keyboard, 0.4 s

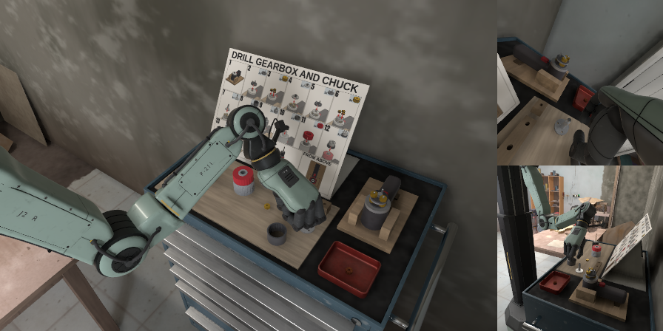R 80 657 531, 2 100 -2, 73 -3 -68, 8, tips 22 37 128, 24 76 131, 8 52 90, -14 48 79. Base. Camera 711, -3 67 74, 100 5 0

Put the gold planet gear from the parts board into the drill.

> a47 f1 w53 q16 x1
